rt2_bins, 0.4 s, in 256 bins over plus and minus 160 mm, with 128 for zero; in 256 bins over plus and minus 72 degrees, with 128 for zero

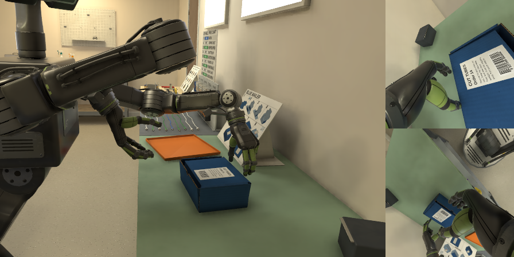R 320 -37 221, 96 6 -26, -25 -8 -96, 71, tips 15 4 125, 21 89 126, 4 89 125, -13 90 122, -27 90 109. L 616 69 94, 2 13 -99, -30 94 12, 80, tips 15 1 124, 24 -94 125, 7 -94 125, -10 -40 66, -22 -40 59. Base. Camera 273 -841 473, 19 95 -26, 98 -18 4

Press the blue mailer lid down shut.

0 128 127 128 128 128 128 68 128 128 128 128 128 128 128 128 128 128 128 128 128 128 128 123 127 116 128 128 128 42 128 128 128 128 128 128 128 128 128 128 128 128 128 128 128 128 128 128
